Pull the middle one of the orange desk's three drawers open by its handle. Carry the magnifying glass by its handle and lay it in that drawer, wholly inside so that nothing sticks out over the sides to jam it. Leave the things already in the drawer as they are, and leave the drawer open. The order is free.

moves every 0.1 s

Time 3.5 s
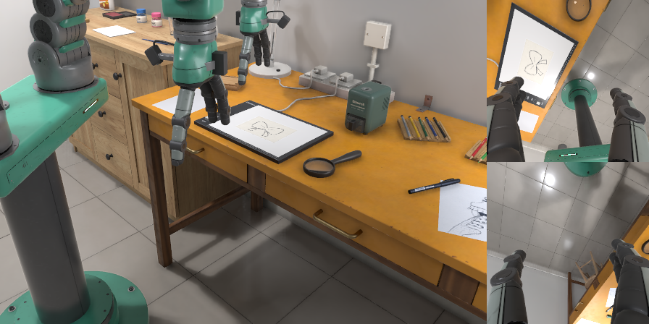C530 R485577405500600500536500593126t500425646i512574647m488574647e429482421 L508584508500600500464500407126t500575645i512426647m488426647e456487531

hold
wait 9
R502503501501500499500t500506500i500494500m500494500
R505507503503501498500t500512500i500489500m500489500
R510514505506502496500t500511500i500489500m500489500
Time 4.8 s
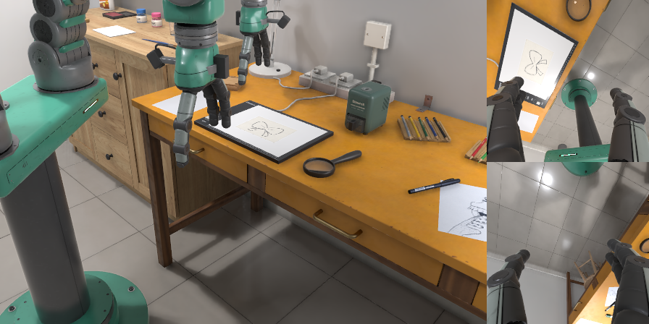C530 R486578406501600502537498593119t500431646i512567647m488567647e429483420 L508584508500600500464500407126t500575645i512426647m488426647e456487531

R514521507508504495500t500509499i500490499m500490499
R518528510511505493500t500507500i500489500m500489500
R521532512513505491500t500506500i500489500m500489500
R524535512514505490500t500506500i500488500m500488500
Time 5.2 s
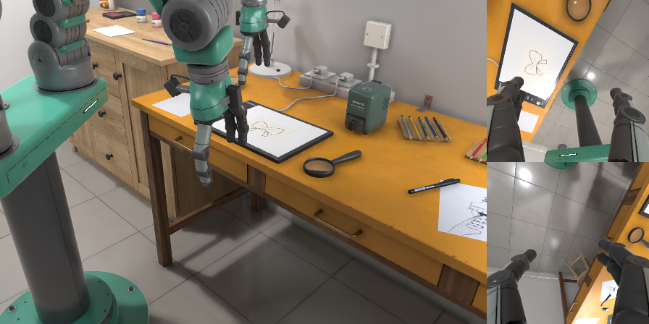C530 R494591411513598518542478588092t500443646i512552647m488552647e431491412 L508584508500600500464500407126t500575645i512426647m488426647e456487531

R525537513514506490500t500506500i500489500m500489500
R525538514514506490500t500507500i500489500m500489500
R524537514515506489500t500508500i500488500m500488500
R524536513515506489500t500509500i500488500m500488500
